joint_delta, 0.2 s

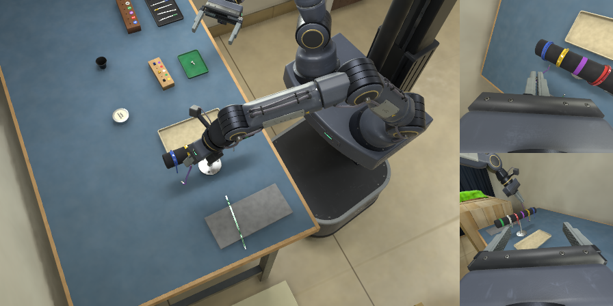R joints 45 4 -22 127 76 87 29, 353 -351 233, 84 54 -7, 54 -84 4, 110. L joints -36 50 -21 61 4 47 115, 654 -42 205, 45 -27 -85, -89 -17 -41, 3. Torso joints 413. Camera 943 488 1402, -29 -36 -89, -80 60 2

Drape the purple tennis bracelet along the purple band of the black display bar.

R499499500500500499501500 L412435465598415472546503
